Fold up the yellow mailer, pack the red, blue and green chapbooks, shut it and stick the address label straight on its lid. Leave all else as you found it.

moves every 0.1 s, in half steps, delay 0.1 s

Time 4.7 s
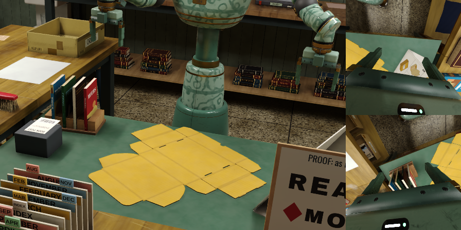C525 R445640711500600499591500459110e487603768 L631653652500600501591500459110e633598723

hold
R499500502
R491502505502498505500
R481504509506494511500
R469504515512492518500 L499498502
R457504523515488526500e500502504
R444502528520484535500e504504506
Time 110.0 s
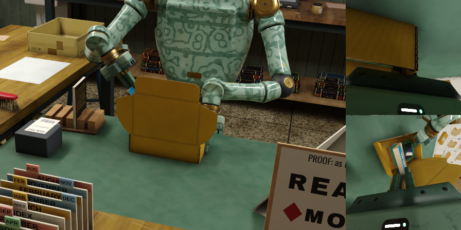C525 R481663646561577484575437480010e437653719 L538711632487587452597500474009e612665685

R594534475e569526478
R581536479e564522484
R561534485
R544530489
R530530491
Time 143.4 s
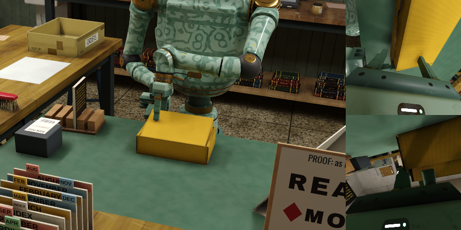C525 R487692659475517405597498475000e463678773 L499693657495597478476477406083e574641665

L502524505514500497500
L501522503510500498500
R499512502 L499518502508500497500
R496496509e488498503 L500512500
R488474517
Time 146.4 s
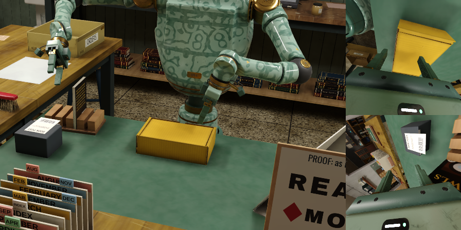C525 R405661657504554416517583554061e402611773 L536685648470595507475499403082e620644667

R488594493
R493574495
R499552497
R500526500
hold
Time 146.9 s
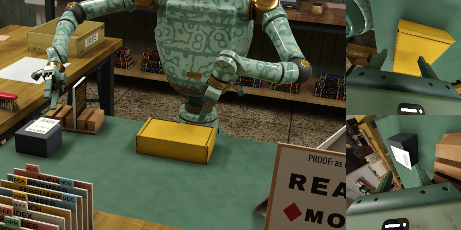C525 R402682655504554416516583554061e405627769 L536685647470595507475499403082e620644667

hold
R500500500
hold
R501500498 L500500500500500500488
R499504487502498501500 L495498487
R499508473504498502500 L488494468500500500465
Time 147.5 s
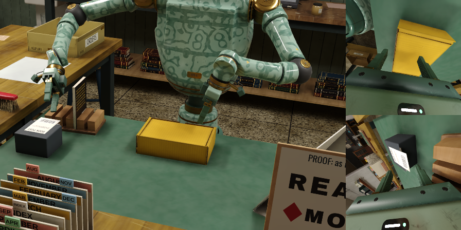C525 R402684654504554416516583554061e405628768 L536685647470595507475499403070e620644667

R499512462 L480490450
R500518461 L476490439500500500477
R502520466 L473488436
R503518473500500500460 L475488437500500500488
R502510486499500502460 L479490447
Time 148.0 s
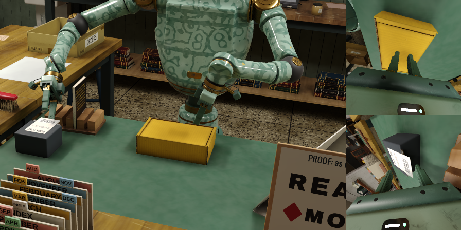C525 R402688645505556417515582556058e408636760 L530683632470595508475500403010e611641663

R502502496499500502460 L486492463
R499498502500500500480 L493494482
L498498495
hold
hold
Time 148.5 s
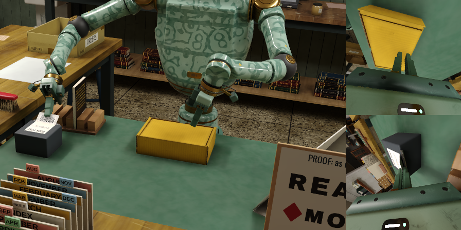C525 R402689643505555417515582555000e409638758 L528682625470595508475500403010e604638660

hold
hold
hold
R499480502
R499460502
R499446502
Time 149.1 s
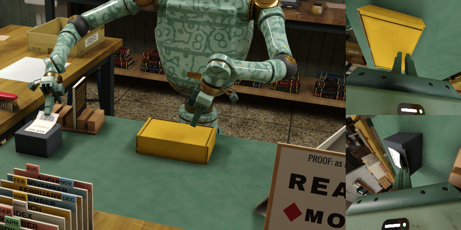C525 R402687643505555417515582555000e409637758 L527682625470595508475500403010e604638660

R502442501
R502442501
R503442499
R503438499500500500500
R509436500
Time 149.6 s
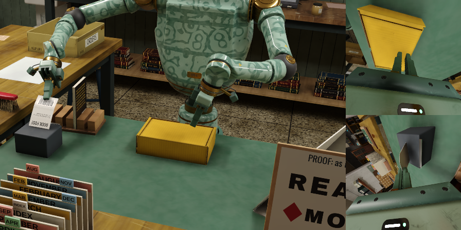C525 R402671643504556417515582556000e406630760 L527682626470595508475500403010e604638660

R530432496
R553428493
R579442493
R596462496
R603480499
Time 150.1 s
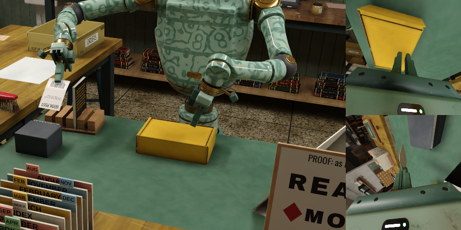C525 R415655642504556417515582556000e404625760 L527682626470595508475500403010e604638660

R605492500
R607498501
R606500503
R607502505500498500500
R607500505
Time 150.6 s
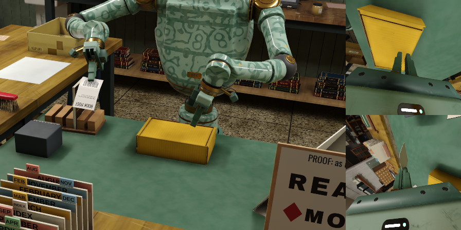C525 R443653642504556417515582556000e408634753 L527682626470595508475500403010e604638660

R607500505
R608502503
R606510503e560560443
R604516502e569560447
R602528501500498500500
